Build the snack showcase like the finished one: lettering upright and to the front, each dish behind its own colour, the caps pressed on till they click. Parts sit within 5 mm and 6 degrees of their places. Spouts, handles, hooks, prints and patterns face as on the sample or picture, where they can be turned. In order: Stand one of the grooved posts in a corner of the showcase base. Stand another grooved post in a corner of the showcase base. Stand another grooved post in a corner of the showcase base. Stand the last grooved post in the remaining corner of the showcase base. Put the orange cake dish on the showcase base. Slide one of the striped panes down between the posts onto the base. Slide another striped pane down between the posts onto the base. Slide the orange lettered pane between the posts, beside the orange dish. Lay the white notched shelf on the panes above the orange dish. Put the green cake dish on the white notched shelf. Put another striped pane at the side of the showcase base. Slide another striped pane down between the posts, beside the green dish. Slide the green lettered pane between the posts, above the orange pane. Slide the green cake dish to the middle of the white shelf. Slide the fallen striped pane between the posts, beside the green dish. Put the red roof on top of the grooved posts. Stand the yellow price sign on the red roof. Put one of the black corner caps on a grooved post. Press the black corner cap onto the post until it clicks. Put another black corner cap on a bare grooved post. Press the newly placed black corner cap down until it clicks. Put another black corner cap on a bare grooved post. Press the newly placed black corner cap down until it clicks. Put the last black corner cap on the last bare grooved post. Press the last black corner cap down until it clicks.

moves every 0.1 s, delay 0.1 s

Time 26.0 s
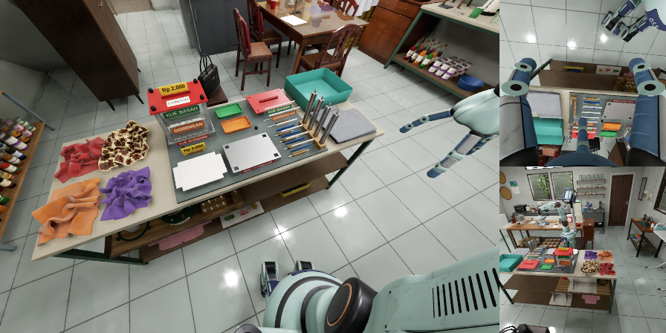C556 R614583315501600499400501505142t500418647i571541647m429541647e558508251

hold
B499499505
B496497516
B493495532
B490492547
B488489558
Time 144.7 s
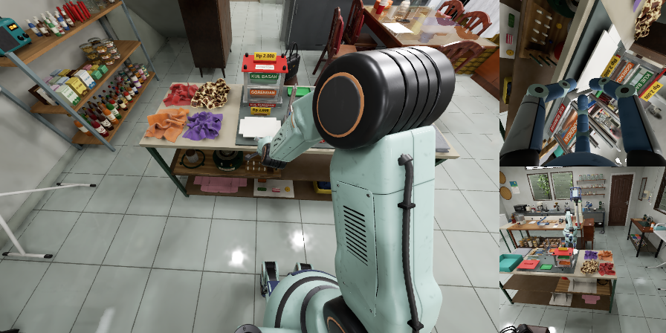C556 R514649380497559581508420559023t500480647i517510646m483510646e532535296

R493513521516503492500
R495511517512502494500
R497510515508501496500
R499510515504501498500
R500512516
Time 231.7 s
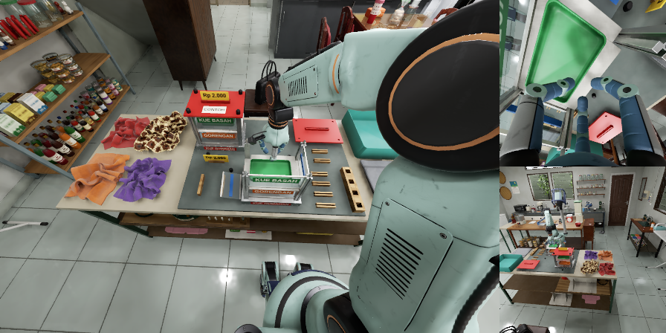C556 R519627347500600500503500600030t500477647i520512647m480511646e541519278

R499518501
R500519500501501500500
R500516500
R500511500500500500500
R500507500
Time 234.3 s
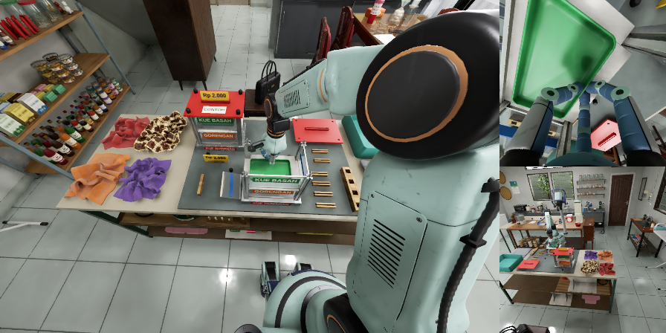C556 R519637347500600500504500600002t500493646i509507644m496507646e539522282

Rm510488492
R500500500i494493496m509488493
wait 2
R503501501
R506501501
R508500501t500512493i494492495m508487492
R507501502
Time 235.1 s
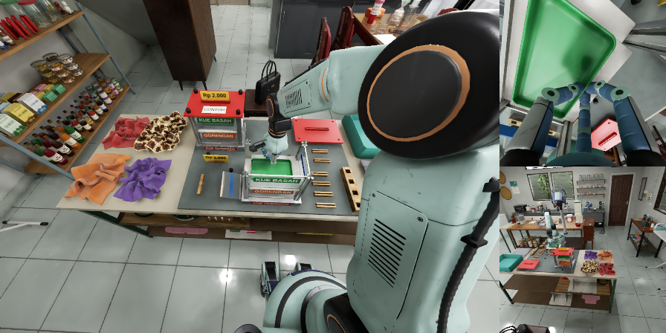C556 R521636347500600500504500600002t500493647i509507645m496507646e540521282

R504501501
hold
Ri495492496m507487493
hold
R501500500
R502500499
R503500498
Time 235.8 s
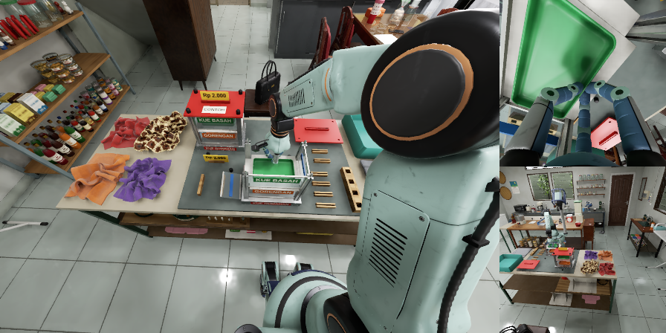C556 R522636347500600500504500600002t500493646i509507644m496506646e541521282

hold
Ri496492497
hold
Rt499513493m506486494
Rt500510494i497495497m505490495
Rt500504498i499498499m502497498
Rt500499500i501501500m499501500
Rt500497500i503502500m497502500
Rt500495500i505502500m495502500
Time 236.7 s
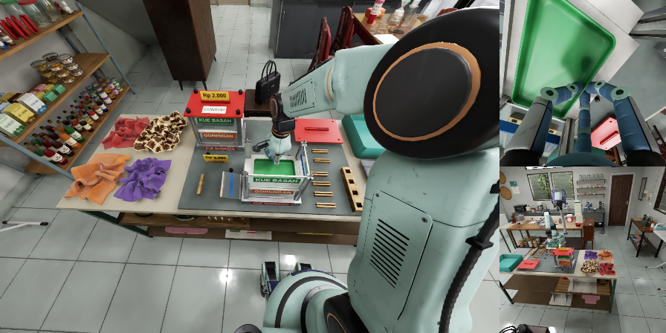C556 R523636347500600500504500600006t500490647i511508645m494508646e541521282

Rt500486500i512506501m487505500
Rt500486499i510504501m488503500
Ri505502502
Rt500496500i500499501m496500501
Rt500501501
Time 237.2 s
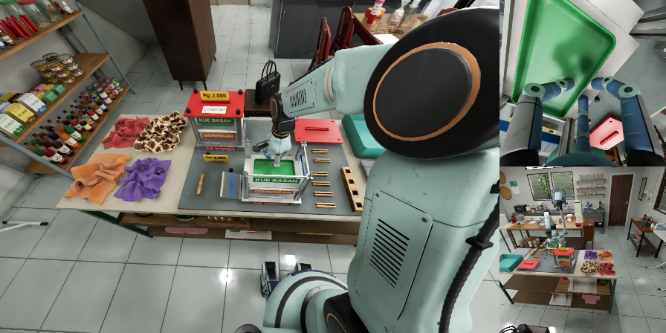C556 R523636347500600500504500600030t500476646i520512647m482511646e541521281

Rt500503501
hold
hold
Rt500501500
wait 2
R500493500
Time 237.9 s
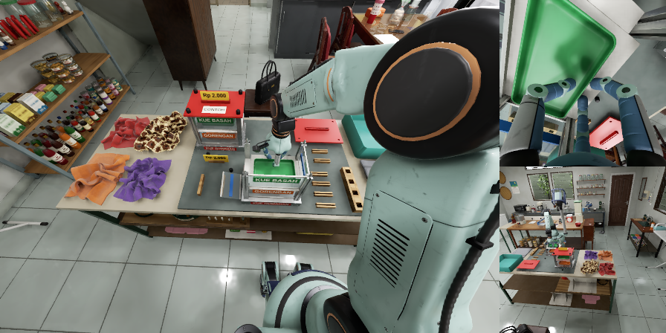C556 R523636347500600500504500600027t500479647i518511646m482511647e541521282

R500484500
R499475500502502499500
R498469500503505498500
R494463499505509496500
R489460498507512495500
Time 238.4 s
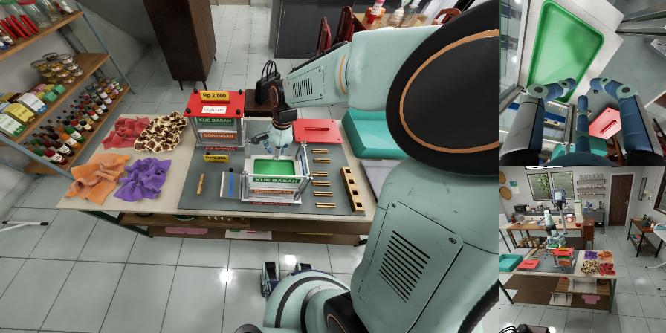C556 R522622347503600505511495599026t500479647i518511646m482511647e542516273

R481460498508514494500
R475467498508515493500
R466474498509515493500
R460482498509515494500
R454490497508515494500
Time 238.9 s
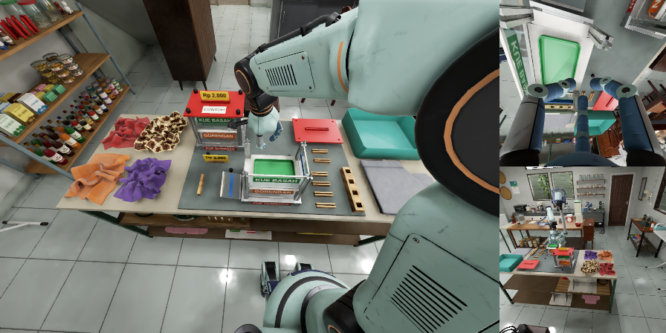C556 R504605346520596520539474588026t500479647i518511646m482511647e537513266

R450497497508514494500
R447502497508513494500
R445505497508513495500
R447508497508513495500
R448510497508514494500
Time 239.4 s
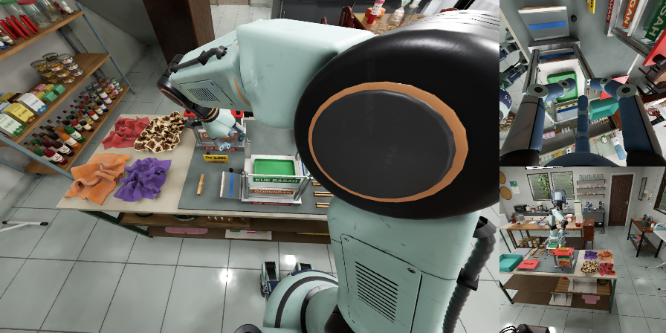C556 R479606345535590526554458573026t500479647i518511646m482511647e517523274

R452515498508514494500
R457520498509514494500
R466526499509514494500
R474531500509514494500
R483538502509515494500
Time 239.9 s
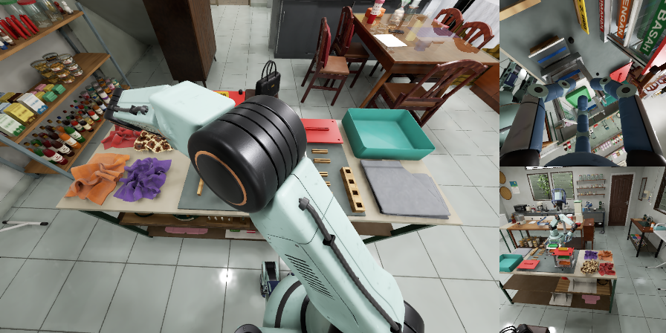C556 R458617345553580528565441548026t500479647i518511646m482511647e493544280

R492543503509514494500
R501548504509514494500
R507550504509513494500
R511547503507512494500
R510540503506510496500
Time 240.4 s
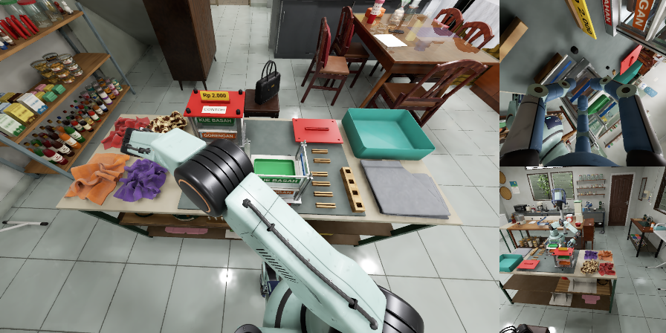C556 R459642346568569524566428520026t500479647i518511646m482511647e482567286

R508530503505507497500
R506522502503505498500
R504514501502503499500
R503509500502502499500
R502505500
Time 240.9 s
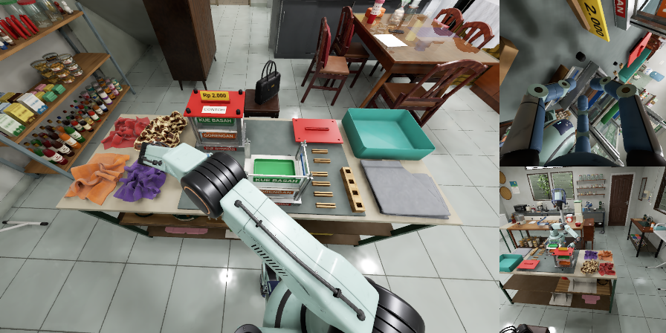C556 R462653347573565522564424509026t500479647i518511646m482511647e480577289

R501504501
R500502501500501500500
R500501500
R500500500500500500500
hold
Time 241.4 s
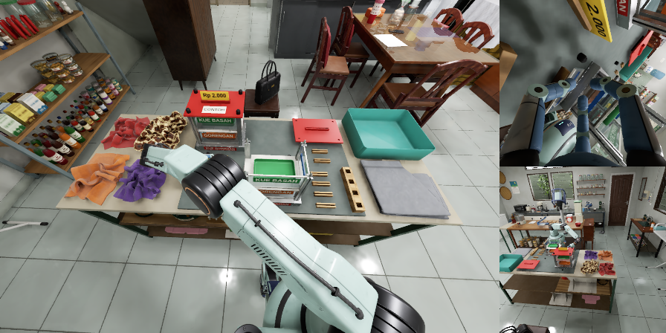C556 R462654348573564521564424509026t500479647i518511646m482511647e480578289

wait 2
R502505501500502501500t500502499i498499499m503498499
R504511504499503502500t500506498i493496497m508495497
R506514506499504502500t500502499i498499499m503498499
R507515506499505502500t500505498i494496498m506496497
R507513504t500498501i502501502m497502501
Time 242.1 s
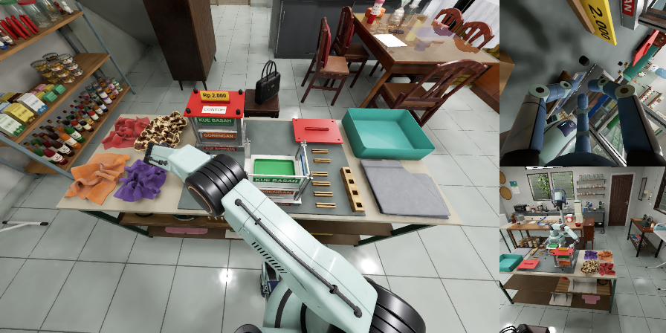C556 R464659349573566517567426506017t500483645i515509645m486508645e481582292

R506509502499501501500
R506508501
R507507502m498501501
R507506502
R507506501
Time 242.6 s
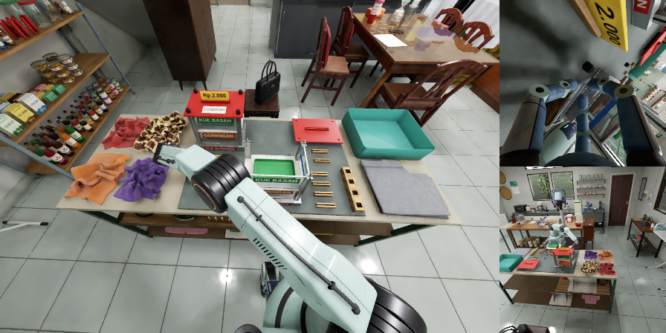C556 R468664351572567515568426506022t500481646i516509647m484509646e483583293

hold
hold
R500500500
hold
Rt500504500i496497500m504498500
R501500500
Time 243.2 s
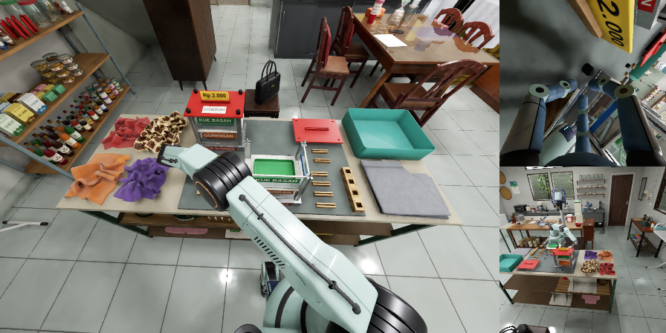C556 R469665351572568515568426506018t500483646i515508647m485509647e483582294

Rt500504500i495497500m504498500
R502501500t500504500i495498500m504498500
Rt500505500i496498500m504498500
Rt500501499i498499499m501499499
Rt500503498i495497497m504497497
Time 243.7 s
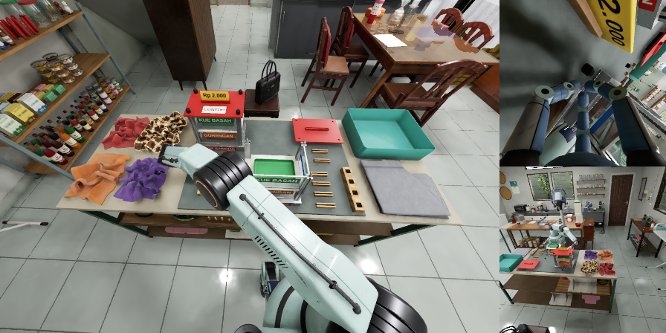C556 R470665351572568515568426506009t500487647i510506647m489507647e484582294

Rt500503498i495497497m505496497
Rt500505498i495497497
Rm505496498
Rt500506497i496497498
hold
Rt500507497
Rm502496498
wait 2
R498498500
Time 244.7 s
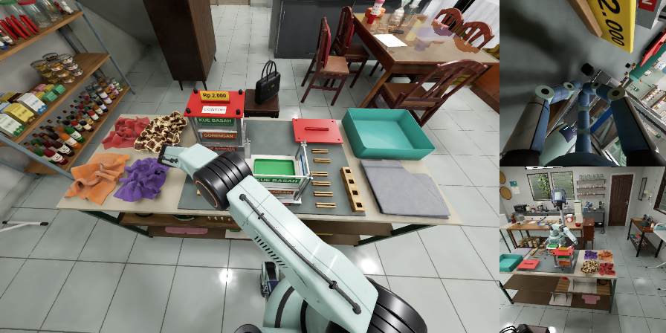C556 R470665351572567515567426506004t500488646i506504645m493506645e484582294

R496496500i497496498m502494498
R494496500
R493497500
R493497500
R494497500
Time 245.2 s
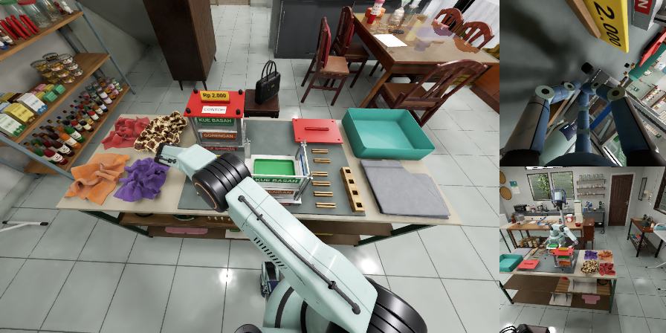C556 R467663351572567515568426505003t500488646i506504645m493505645e482584293

R494497500
R495497500
hold
R499500500i498496498m504497498
hold
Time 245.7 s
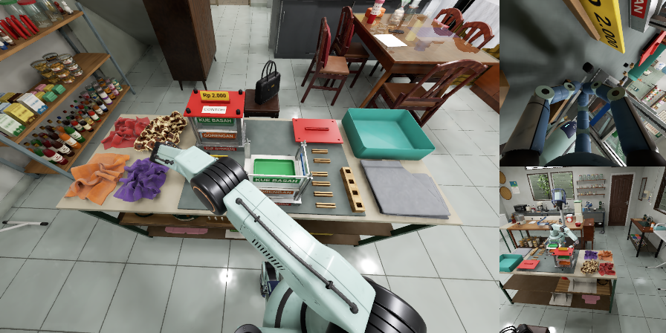C556 R465662351572568515568426506003t500488646i506504645m493505645e481585293

hold
R500501500t500504498i498497499m503498498
R499502500t500501499i499499499m501499499
Rt500499500i501500500m499500500
R499501500t500497500i503502500m497502500
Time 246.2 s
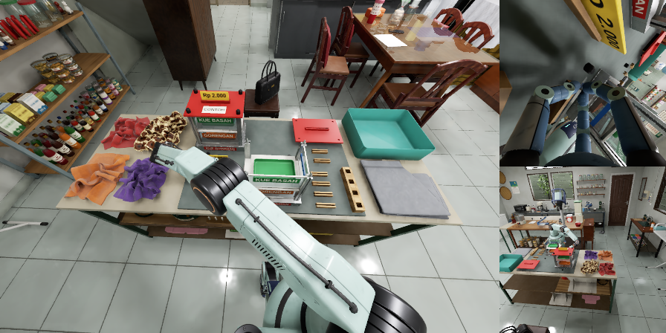C556 R464663351572567515568426505004t500487646i507504645m493505645e481586293

Rt500495500i505503500m495503500
Rt500490500i512507501m491505501
Rt500493500i510505501m491505501
Ri507504501m493503501
R500500500500501500500m496502501
